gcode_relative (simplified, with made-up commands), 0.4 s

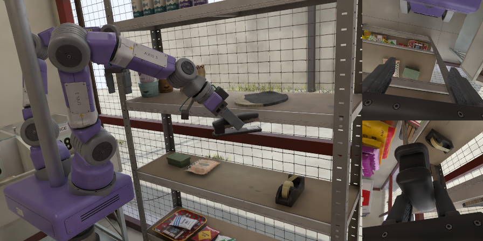R 292 -537 1090, 46 -49 -74, 73 68 0, 39. L 297 -11 1178, 0 0 -100, 0 100 0, 94. Camera -467 -963 1345, 74 62 -26, 62 -78 -11

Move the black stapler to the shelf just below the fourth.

T1 G91 G1 X4.5 Y20.5 Z-73.6 A-0.1 B0.0 C11.3 S29.6
